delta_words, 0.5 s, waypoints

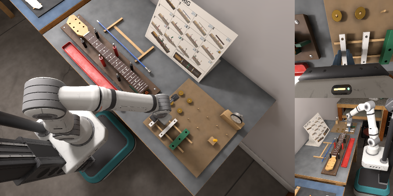R 39 863 178, 0 100 0, 70 0 -71, 15. Camera 891, -2 95 31, 100 2 0

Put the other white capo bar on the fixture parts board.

R down 7 tipaway 0 open 12
